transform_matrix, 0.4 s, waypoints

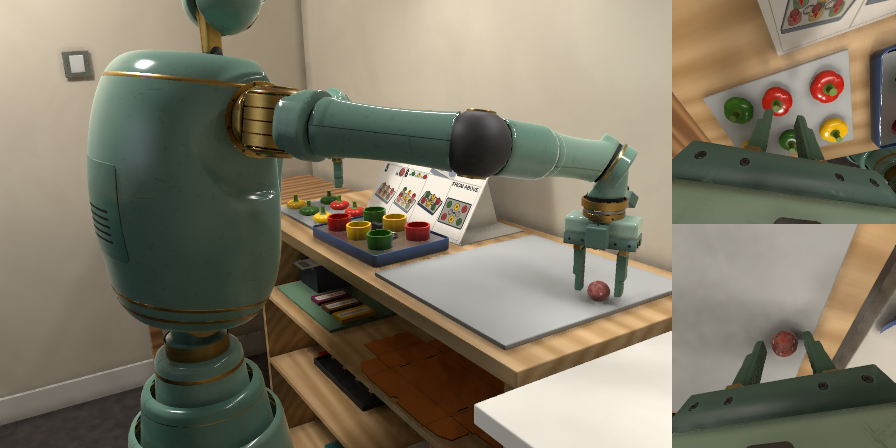R 515 -531 836, 0 0 -100, 34 -94 -1, 52. L 560 293 890, -1 1 -100, -62 -78 0, 31. Base. Camera -380 -1092 1244, 53 80 -27, 82 -57 -6
right matrix: 0.942 0.337 -0.004 0.515 0.337 -0.942 0.005 -0.531 -0.002 -0.006 -1.000 0.836; gripper: 0.052
left matrix: 0.782 -0.623 -0.008 0.560 -0.623 -0.782 0.006 0.293 -0.010 0.000 -1.000 0.890; gripper: 0.031
base: 0.000 0.000 0.000

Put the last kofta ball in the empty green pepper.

right matrix: 0.942 0.336 -0.002 0.515 0.336 -0.942 0.004 -0.531 -0.001 -0.005 -1.000 0.834; gripper: 0.032
